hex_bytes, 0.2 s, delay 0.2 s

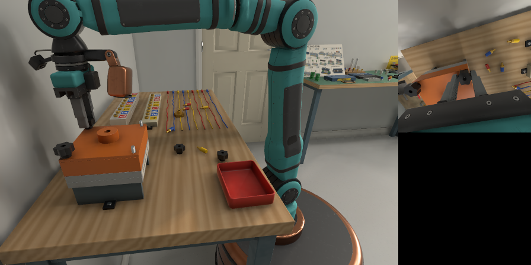R -275 205 481, 0 100 0, -8 0 100, 30. Camera 349, 0 45 89, 100 1 0

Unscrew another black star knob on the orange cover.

8008008007FC7FEBEC97A
